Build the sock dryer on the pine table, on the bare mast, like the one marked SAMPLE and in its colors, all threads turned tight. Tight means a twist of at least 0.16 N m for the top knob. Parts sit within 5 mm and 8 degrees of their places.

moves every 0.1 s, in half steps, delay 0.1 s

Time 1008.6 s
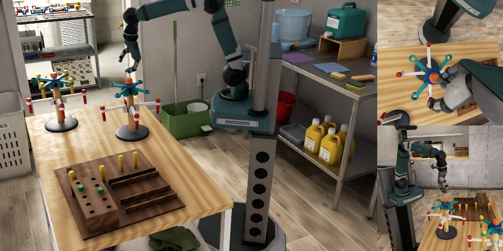C528 R425656702438576521571565472040t515519624i521574625m504575625e522584693

R498534502500482490500
R500518502
hold
R500500500
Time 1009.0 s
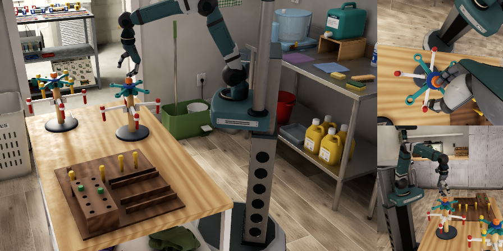C528 R425662702442580514578560481040t515519624i521574625m504575625e519586694

hold
R500512500
R502534502
R503538504500524500500
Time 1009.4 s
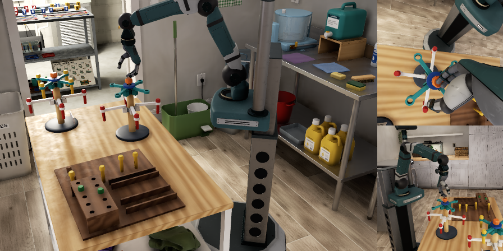C528 R425665702441580515577560481040t515519624i521574625m504575625e519586694

R503522506500568500500
R503516506500602500500i501504501
R503512506500614500500i501507501m500506502
R503512506500616500500i501508502
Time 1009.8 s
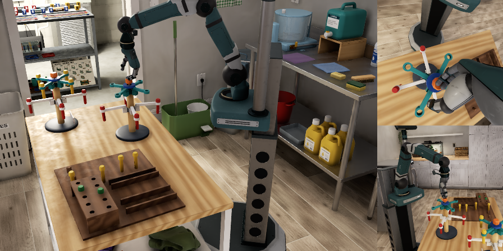C528 R427666704461580546552560439034t515519624i521568624m504569623e516587693

R505512505500618500500i501510502m500508503
R507512505500620500500i501511502m500509503
R507512503500620500500i501512502m500509503
R508512501500620500500i501513501m500510503
